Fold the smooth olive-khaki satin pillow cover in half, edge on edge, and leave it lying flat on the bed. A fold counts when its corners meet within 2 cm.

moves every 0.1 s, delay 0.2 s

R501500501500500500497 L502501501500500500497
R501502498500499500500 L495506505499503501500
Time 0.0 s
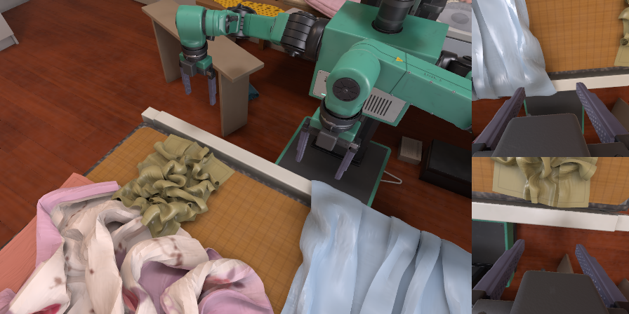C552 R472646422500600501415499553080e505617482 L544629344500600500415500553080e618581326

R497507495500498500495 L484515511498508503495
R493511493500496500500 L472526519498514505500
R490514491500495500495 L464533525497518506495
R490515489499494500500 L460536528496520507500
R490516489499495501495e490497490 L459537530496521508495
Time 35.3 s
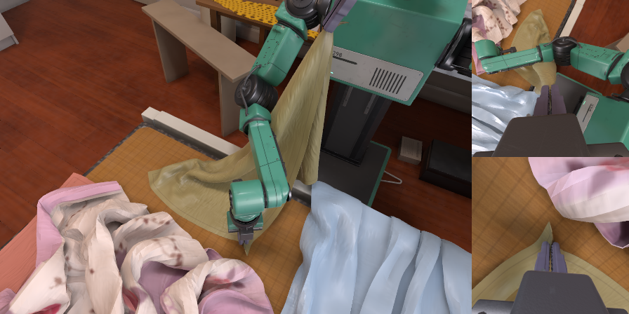C552 R500685327498600497400498495003e512624403 L539567375468594509505492600002e613549334

R476456520494511504500 L496502475493510499500e495498503
R476456519494511504500 L497502475493510499500e493500503
R476454519494511504500 L497502476494510499500e492499503
R475455520494511504500 L496503476494510499500e492498504
R475455520494512504500 L496502475493510499500e490499504
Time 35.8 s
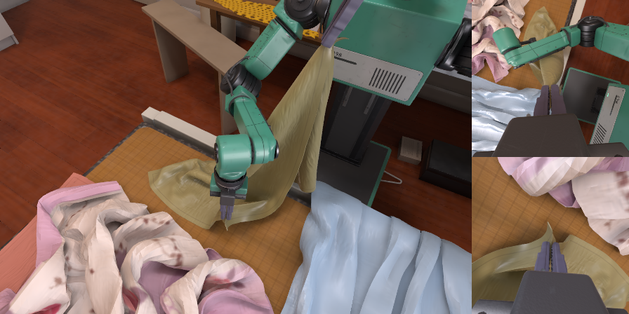C552 R489664336491599487401492513003e502624416 L537567364471596504522502598002e615548334

R475455520494512504500e480483515 L497502476493510499500e488502503
R475454519494511504500e474473520 L497503476493510499500e489500503
R474455519494511505500e473467523 L496503476493510500500e490498505
R473456520494512504500e476464524 L496502476493510500500e488499504
R471458520494512504500e481465525 L497502476493510499500e485503503
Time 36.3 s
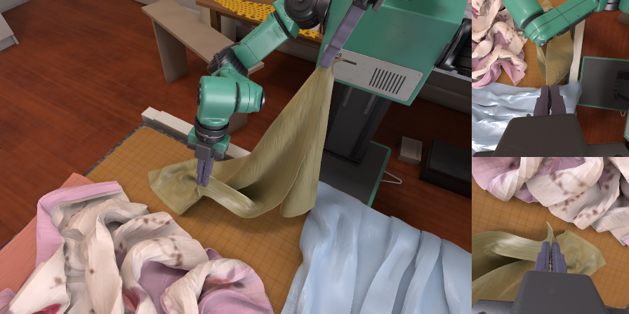C552 R475640346480595478407488534003e491614427 L533568351474596498540512591002e615547335

R468459520493512504500e487473521 L497502476493511499500e484504502
R467461520492512504500 L497503476493512499500
R465462520492512505500 L498503477492512499500
R463464520493513505500 L498503478492512499500
R461466519492514505500 L498502478492512499500
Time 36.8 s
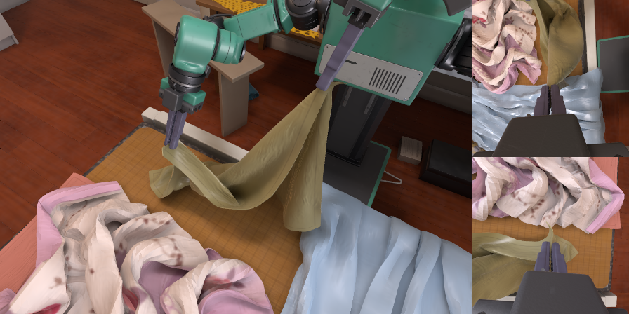C552 R458618357467590472418487556003e485600439 L530569337475596492557522579002e613549334

R460467519492513505500 L498503477492512499500
R459468520492513506500 L498503478492512499500
R458470519492513506500 L498502479492512499500
R457470519492514506500 L498502479492512499500
R458470519492514505500 L498503479492512499500
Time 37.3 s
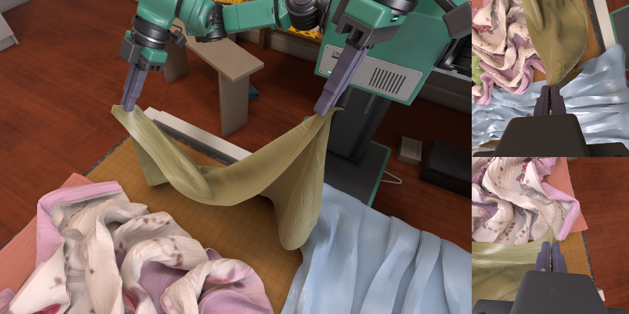C552 R436600367452582469435490575003e484595443 L528570325474595484574530560002e611551334

R459470519492513505500 L498503479492512499500
R458470519492513506500 L498503479492512499500
R458470519491514506500 L499503479492512499500
R459471519492514506500 L499503480492512499500e488501504
R464473517493512506500 L499502482493511499500
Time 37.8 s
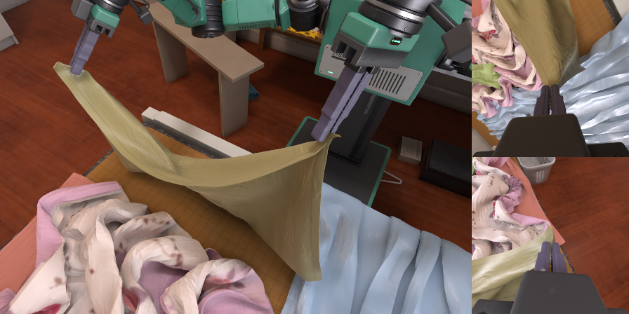C552 R412584377438573472456498590003e483590438 L526571313472593476586535537002e610553333

R471477514494510505500 L500501485494509500500
R479484510496507504500 L501502490496507500500
R487489506497505503500 L501502493497505500500
R495495503
hold
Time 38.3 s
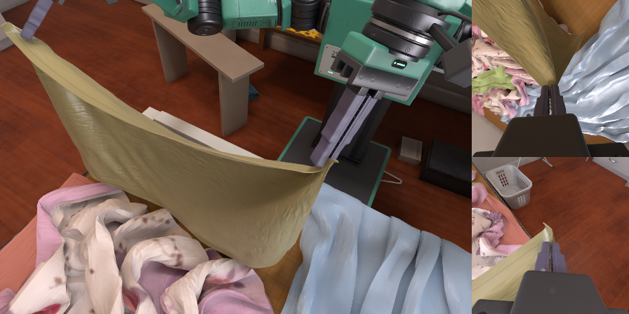C552 R395572385429566476473505596003e483583432 L524571305469591472591537518002e611553332

hold
R503500500500500501500
hold
hold
hold
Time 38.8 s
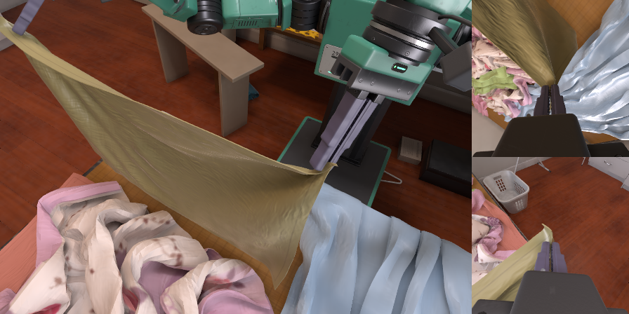C552 R393571385427564477474506596003e483583431 L524571304469591471591537517002e611553332

hold
hold
hold
hold
hold
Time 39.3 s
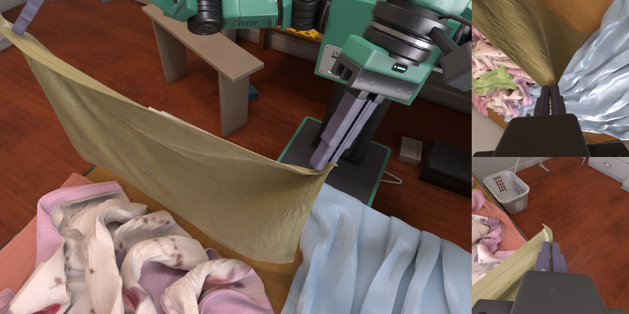C552 R393571385427564477474506596003e483583431 L524571304469591471591537517002e611553332

hold
hold
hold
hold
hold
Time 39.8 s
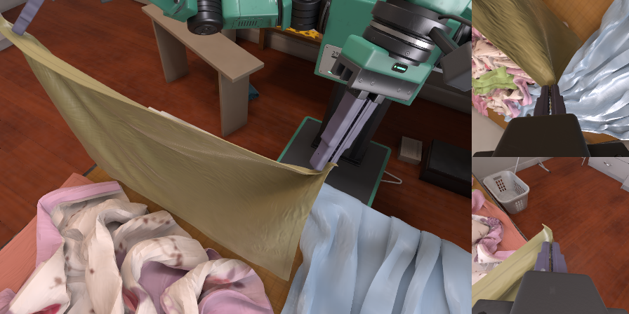C552 R393571385427564477474506596003e483583431 L524571304469591471591537517002e611553332

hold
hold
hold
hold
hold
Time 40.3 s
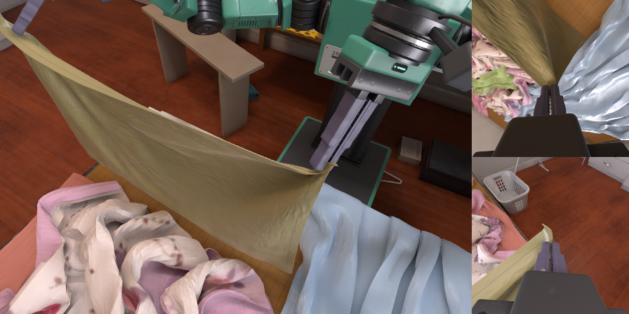C552 R393571385427564477474506596003e483583431 L524571304469591471591537517002e611553332

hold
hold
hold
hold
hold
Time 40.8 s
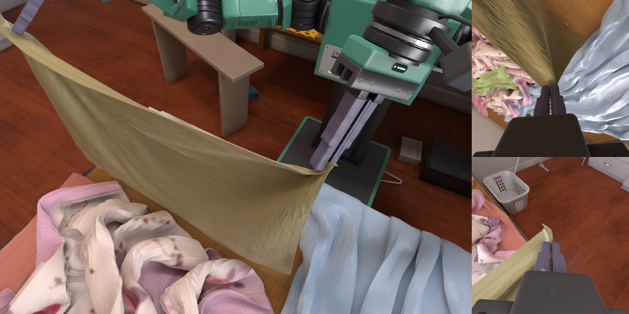C552 R393571385427564477474506596003e483583431 L524571304469591471591537517002e611553332

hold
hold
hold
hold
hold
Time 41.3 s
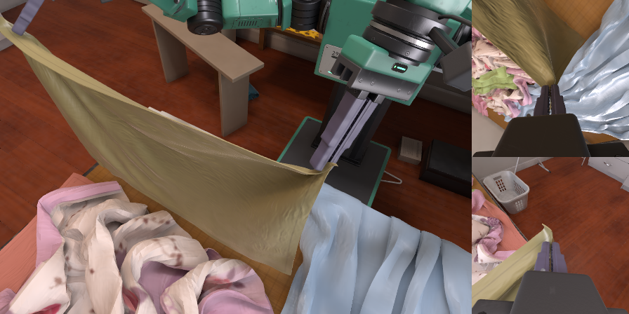C552 R393571385427564477474506596003e483583431 L524571304469591471591537517002e611553332

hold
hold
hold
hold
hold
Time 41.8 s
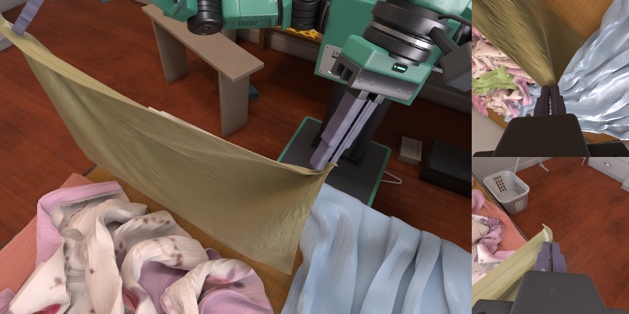C552 R393571385427564477474506596003e483583431 L524571304469591471591537517002e611553332

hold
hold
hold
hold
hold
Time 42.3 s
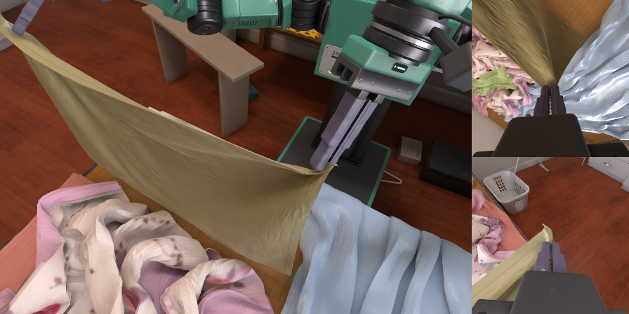C552 R393571385427564477474506596003e483583431 L524571304469591471591537517002e611553332

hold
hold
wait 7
R508510509501500497500 L507510509501500499500
R513522518501500494500 L513520518502500498500
R517531527502501492500 L518528526503500497500
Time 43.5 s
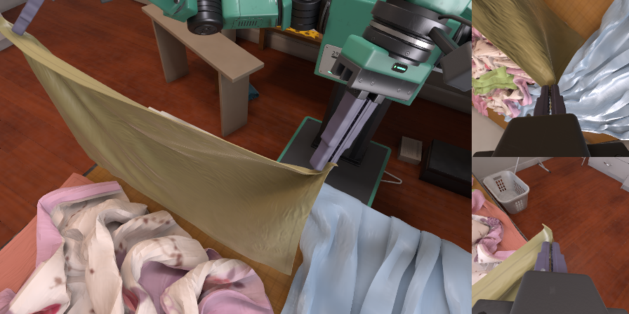C552 R394573386428566477474505596003e483584433 L524573305469591472592536517002e612554332

R521537532503501489500 L520532531504500495500
R523540534504500487500 L521535533505500495500e504510495
R523540535504500486500 L522537534505500495500
R524539536504500486500 L523537533505500495500
R525538536504500486500e508508524 L522536533506500495500
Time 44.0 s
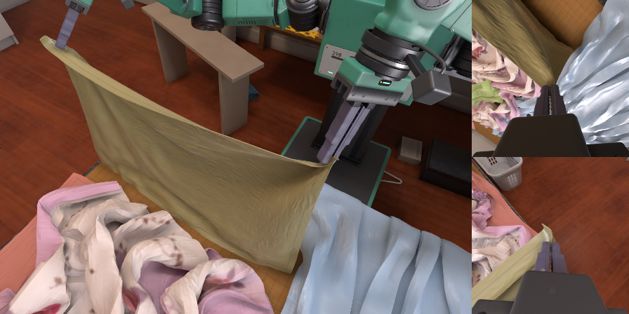C552 R403591402442579482476505597003e485590451 L534589321476594477594528519002e621560327

R524537534504500487500e506516512 L521535533506500495500
R524538532504500487500e505524503 L521536532505500494500
R524539532505500487500e506524501 L521537532505500494500
R524539533505500486500e507519503 L522536533506500495500
R524539534505500486500e508512510 L523536534506500495500
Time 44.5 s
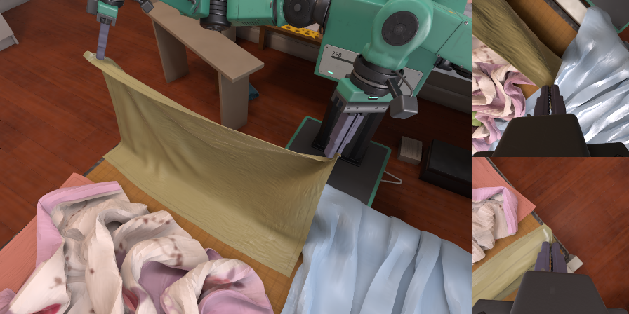C552 R414610419462591488477503597003e489600459 L545608338485598485596518522002e626566324

R524539533505500486500e509506515 L522537534505501495500
R524539533505500486500e509501518 L522537533505500495500
R523538533505500486500e509498518 L522536533505500494500
R521538528505500486500e506492516 L519537529505500494500
R517539521504501487500e503487513 L515539522505499495500
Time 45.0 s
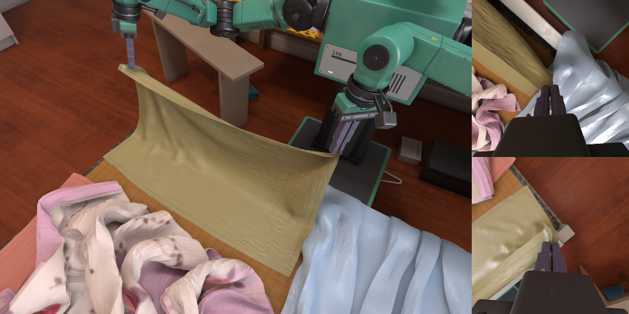C552 R425630436485599495478501597003e495606467 L556628355495600494597507523002e627572322

R505537504501504495500e501491507 L504538504504495497500
R494533485497509505500e500499501 L492535485502491499500
R486530471494511510500 L484532472501489500500
R482528465494511511500 L480530465500488500500
R480527462494511512500e491501486 L479529462499488501500
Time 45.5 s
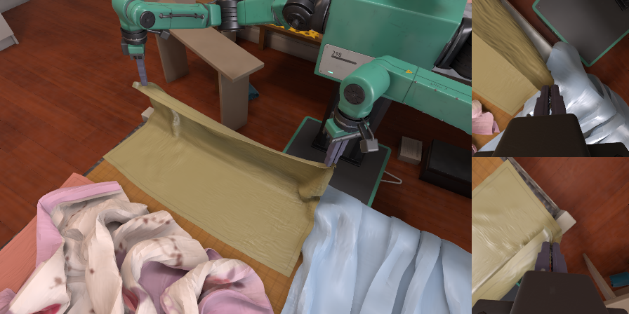C552 R423650433487599494491504599003e498607471 L554649353500600500593500536002e624581322

R479526462493511512500 L478529462499489501500
R480526463493511512500 L479528462500489501500
R479525465493511512500 L479528463500488501500
R479525465493511512500 L478528462499488501500e471514508
R478524465494511513500 L478528462499488501500e468514510
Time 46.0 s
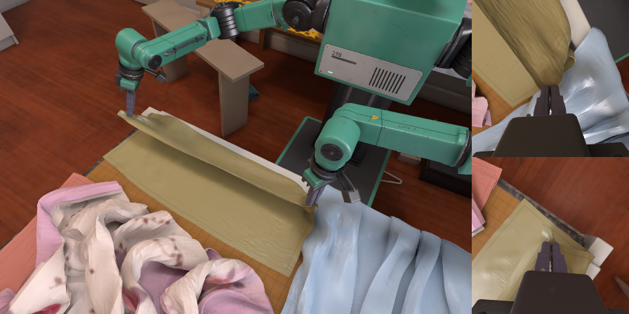C552 R412664416468594490508513599003e495608465 L543663335501600501585499553002e618589323

R480521467494510512500 L481525466499490501500e468513511
R484518470494508510500 L484522471499491501500
R489512476496506508500 L488515478499493501500
R493507483497504506500 L493510485499495501500
R498502492498502504500 L497504492
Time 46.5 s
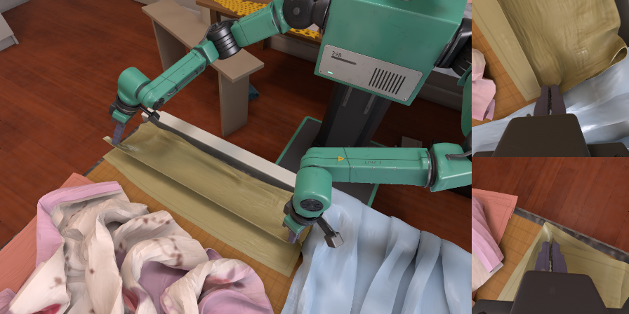C552 R401676398450586488521525594003e494616450 L533676318501600501574499567002e607595327

R501500499 L500501497499499501500
hold
hold
hold
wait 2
L501499500
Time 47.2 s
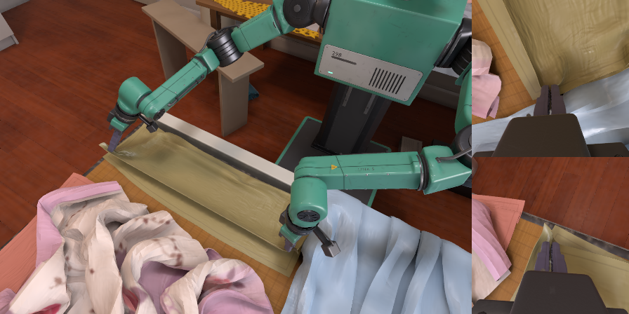C552 R400676397448585488521527594003e494618448 L532677317500600500573500568002e606595327

hold
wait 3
R503500502501500501500
R503501503503497501500 L501503498
R503503503506494501500 L499506495
R502506504508490501500 L496508493
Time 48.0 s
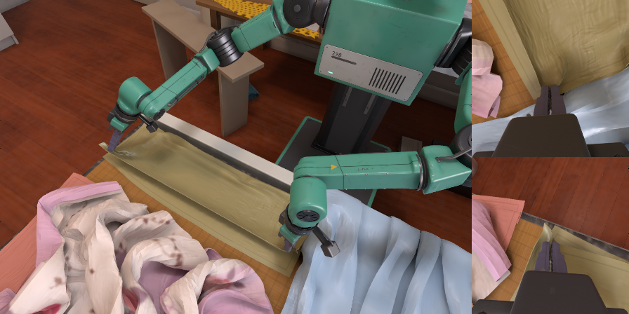C552 R400677397448584489519525595003e494618447 L531677316500600500573500568002e605596328

R502507504510487502500 L495509491
R501507504511486503500 L495510490
R502508504511487502500 L496511491
R503510503507492501500 L498512494
R503512502503497501500 L500513497
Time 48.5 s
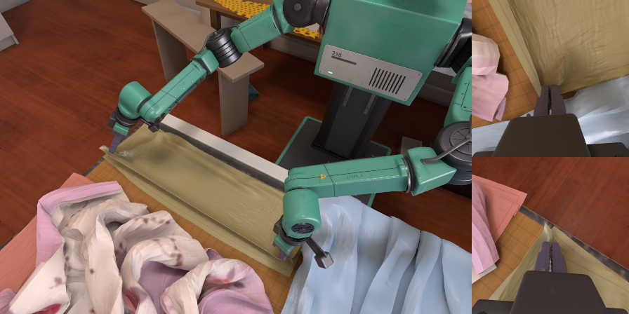C552 R399680398447585492499509600003e493617445 L528681312500600500573500568002e598599332

R504511502 L502511499
R504508503500500500521 L503508500500499500528
R504504505
R504500507500500500526 L504500502499500500532
R505493506 L504493502
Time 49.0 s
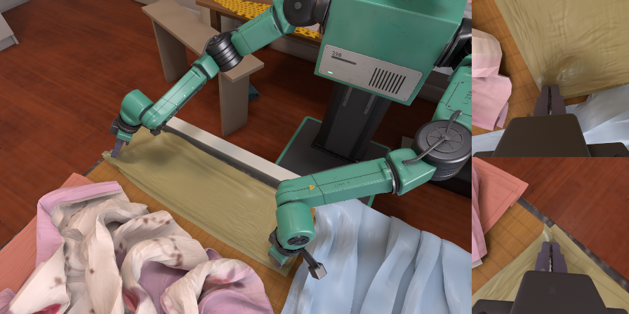C552 R399686398447585493494504600006e494618443 L526687309500600501573499569002e594602336

R505486504500500500511 L504486503499500500506
R506475504 L506476505
R507465506500501500515 L508466508500500501515e506484491
R508457508 L508458510e506480491
R508456510500500500505 L507457509501500500505e501479495
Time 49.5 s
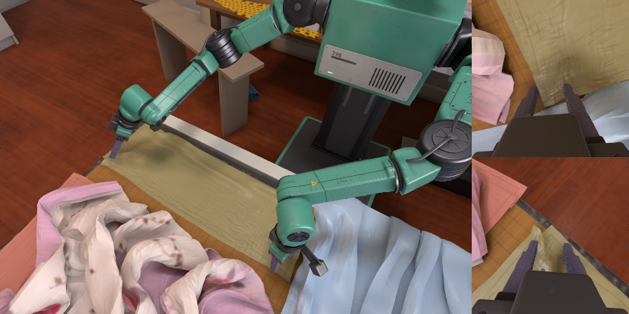C552 R400679399447585493494504600053e493615449 L527680310500600500573500568053e599597331

R507466509e495487508 L506466507e497486499
R505478507 L505478505
R504489505 L504490503
L503497501500500500500
L502500501
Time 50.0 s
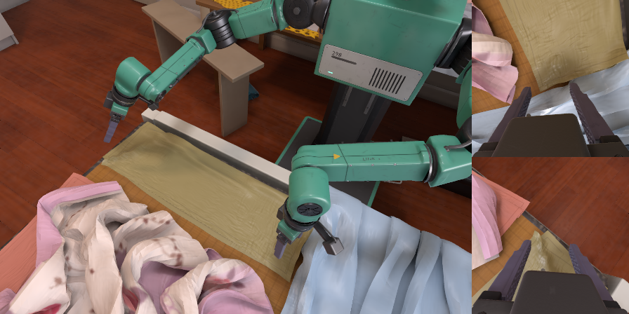C552 R402661402447585493494504600060e491607457 L529662314500600500573500568060e604589327

hold
hold
hold
R503505505500505499503
R503511506500510498507
R504517506500513498500
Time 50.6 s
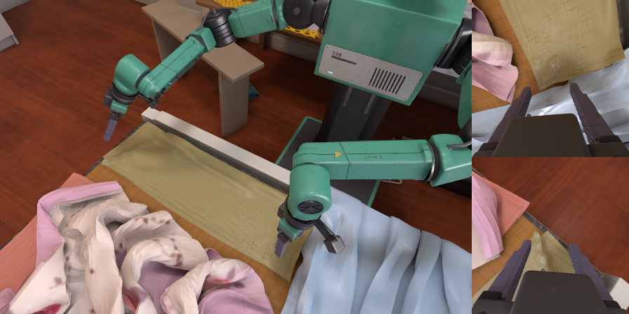C552 R401663403448585496498504600067e491608456 L529662314500600500573500568060e604589327

R504520508500515497504
R505521509500517497500
R505522508500517497504
R505522508501517497500
R506521508501517497503
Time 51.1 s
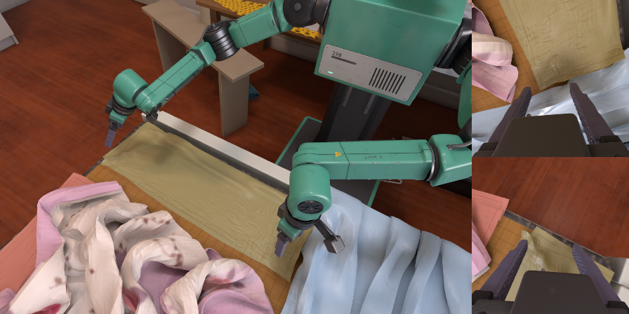C552 R402673406453588509524503597075e492614446 L529662314500600500573500568060e604589327

R507520507500516497500
R507519506500513497500
R507516505501507498500
R507513504
R508510503
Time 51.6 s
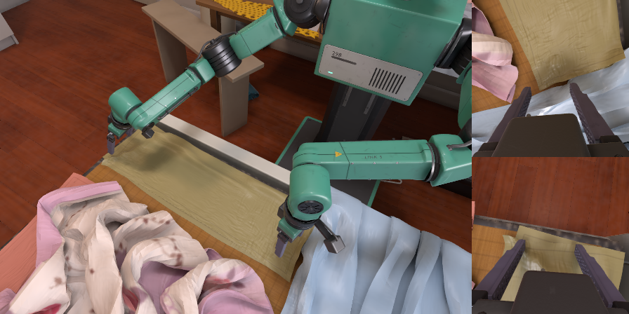C552 R402684408462590521547500588078e492616431 L529662314500600500573500568060e604589327

R508506503
R508502505500501500500
R508499507499502500500
R509499510499503500500
R510499513500503500500
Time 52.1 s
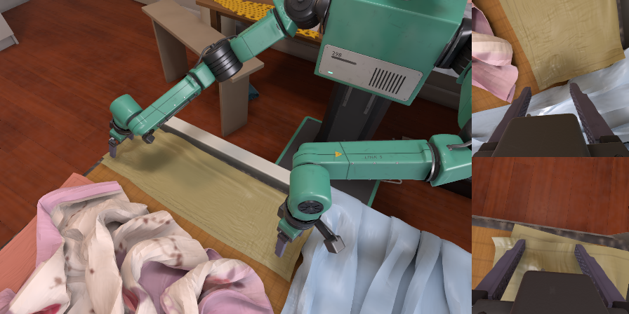C552 R402687408462590521548500588078e492616428 L529662314500600500573500568060e604589327

R509499514500504500500
R509499515500505500500
R509498514500505500500
R509499513500504500500
R508499511500503500500
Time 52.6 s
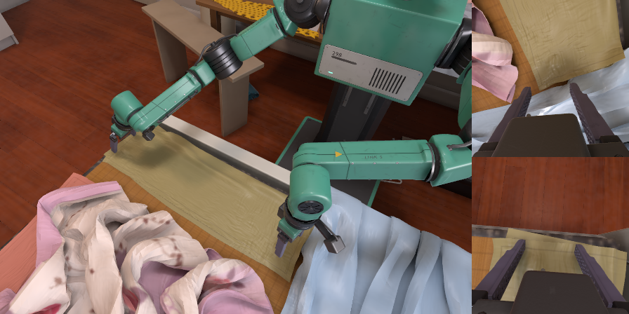C552 R403687415464590524555500583078e492617432 L529662314500600500573500568060e604589327

R508498509500502500500
R507495507
R507490504499501500500
R508479502
R508467500
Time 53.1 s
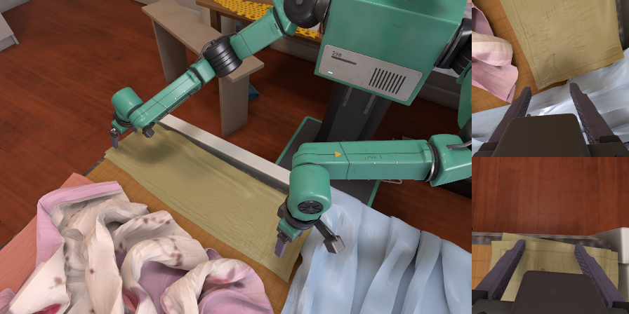C552 R403684417465590525558500582078e492617435 L529662314500600500573500568060e604589327

R508459498500500500500
R507456496
R505463496
R504474496
R503486498
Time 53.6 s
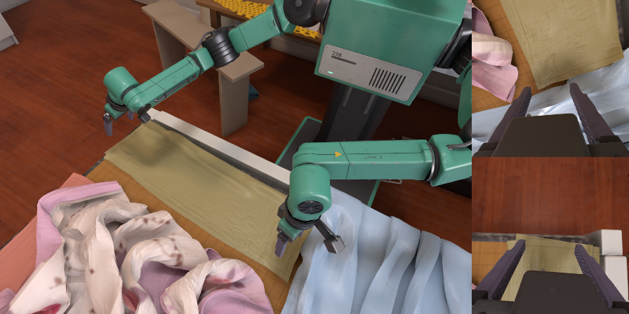C552 R404666415464590525558500582078e491614441 L529662314500600500573500568060e604589327

hold
hold
hold
R502505497500496502492
R500509492501491503477
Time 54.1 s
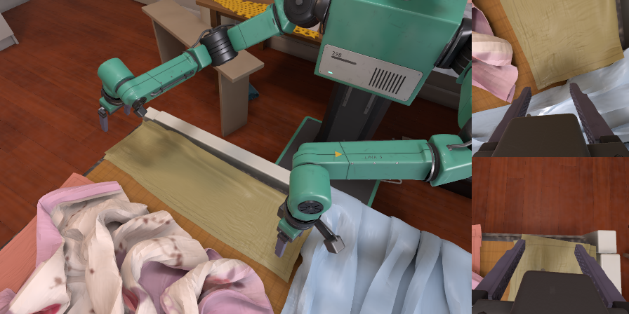C552 R404662414464590525557500582078e490612440 L529662314500600500573500568060e604589327

R498513488501487504500
R496516485501485505486
R495517484501484506500
R495517484501483506485
R495516484501483505500
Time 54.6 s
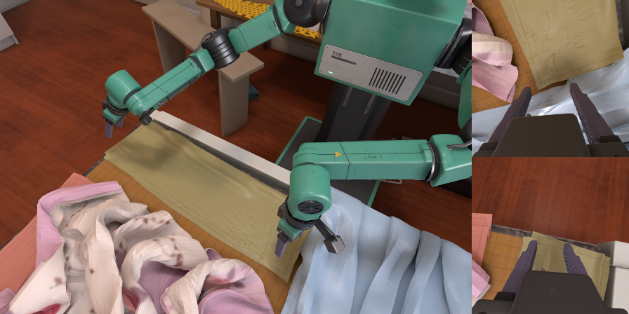C552 R401669406453586517537502593041e491615440 L529662314500600500573500568060e604589327

R495516484501484505486
R495516484501484506500e501502484
R496516484501483506488
R496515486501484505500
R498516488501487504500
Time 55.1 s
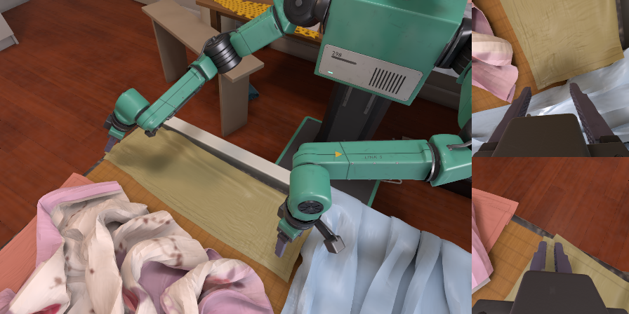C552 R396679397441581503507501600000e493617439 L529662314500600500573500568060e604589327

R501515494501493503500
R504512499500497501500
R506509502
R506506503
R506502504
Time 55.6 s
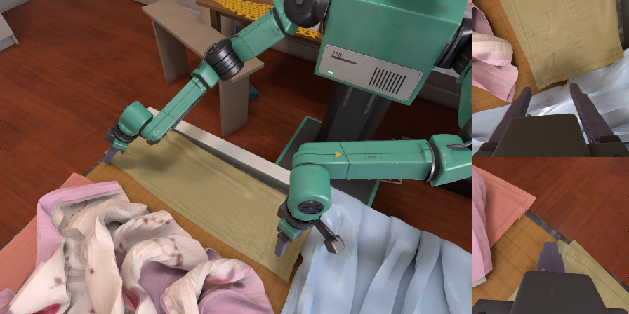C552 R394687393439579497494500600000e494619433 L529662314500600500573500568060e604589327

R505500504
R503501506
R503501506
R505502504500500498500e495489485
R504502506e490481490
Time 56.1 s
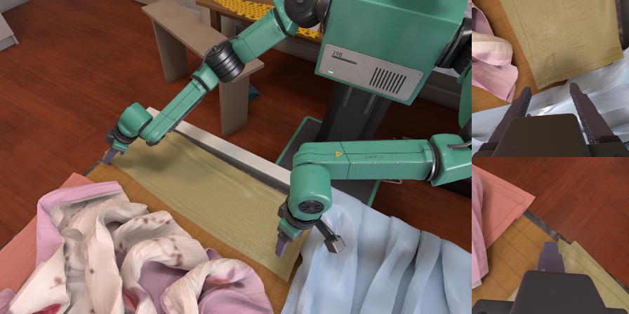C552 R392687393438579496494500600000e494618430 L529662314500600500573500568060e604589327

R504500509e495490490
R504496509e506505487
R510491511499503498500e509513495
R515484519499507497500e506511507
R519480525499511495500e502505515
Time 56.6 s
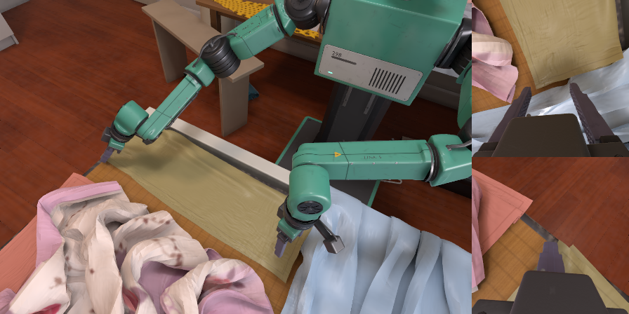C552 R391686395440580497495500600000e492616432 L528662314500600500573500568060e604589327

R522483529498514493500e500500516
R524488531498516491500
R525493532498516490500
R526497532497516490500
R526499532497516490500
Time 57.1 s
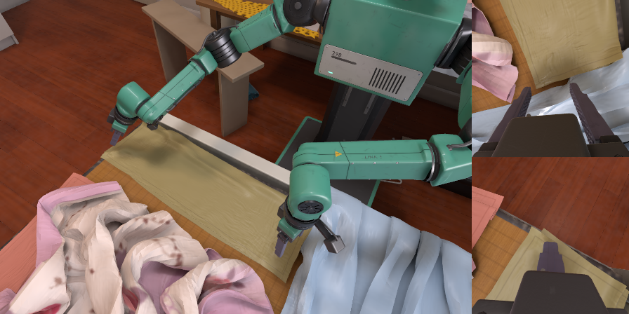C552 R400679409451587508519502598000e493616447 L529662314500600500573500568060e604589327

R525501531498516490500
R524504530498515491500
R521506527498513492500
R518506521499511493500
R513503514499507496500
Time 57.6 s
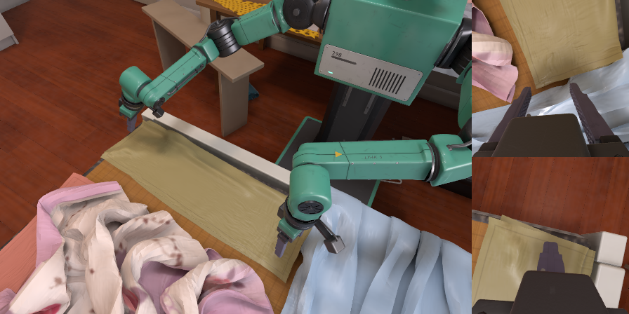C552 R411680423468594514544502590000e494614456 L529662314500600500573500568060e604589327

R508501507500503498500
hold
hold
R504501502
R504506501
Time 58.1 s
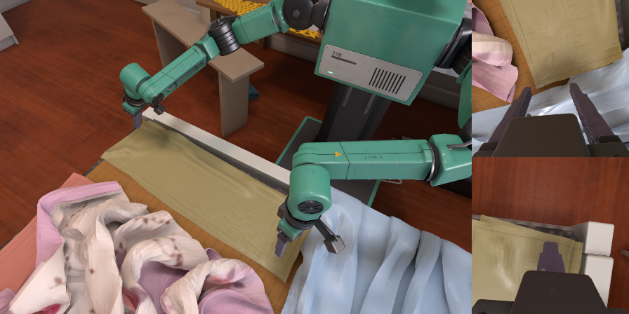C552 R413681426473595516550500587000e495614457 L529662314500600500573500568060e604589327

R504511500499501501500
R504511501
R505510503
R506506506500500500500
R508503509
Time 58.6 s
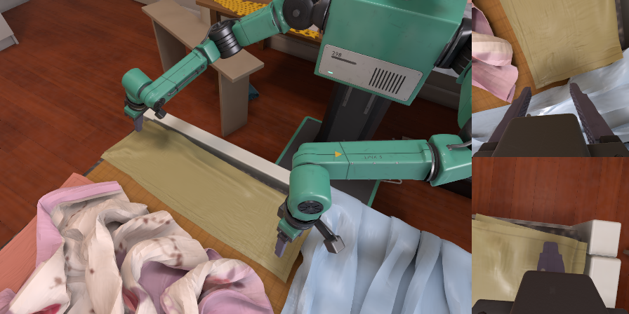C552 R414686426473595515550501586000e495616455 L529662314500600500573500568060e604589327

R510500512
R511500514
R511500515
R511499514
R511498512e501498504
